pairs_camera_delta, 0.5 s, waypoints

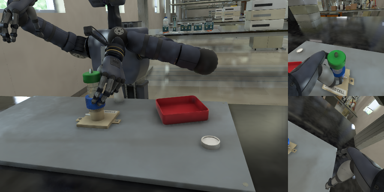R -395 -202 728, 6 94 35, -39 34 -86, 96, tips 15 -12 123, 21 106 124, 4 106 125, -13 107 122, -28 104 102. L -146 3 652, -44 89 12, -37 -30 88, 49, tips 15 -14 124, 24 -78 126, 6 -79 126, -10 -43 56, -22 -42 51. Camera 301, -6 -94 -35

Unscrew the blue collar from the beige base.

R: position x=+1 y=-1 z=+1 rotation rx=-0.1 ry=+0.0 rz=+0.0 | L: position x=+2 y=+1 z=+1 rotation rx=+1.0 ry=+10.6 rz=+3.4 grip=+7 thumb thumb_x=+0 thumb_y=+5 thumb_z=+0 index index_x=+0 index_y=-4 index_z=+0 middle middle_x=+0 middle_y=-4 middle_z=+0 ring ring_x=+0 ring_y=+0 ring_z=+0 little little_x=+1 little_y=+1 little_z=+1
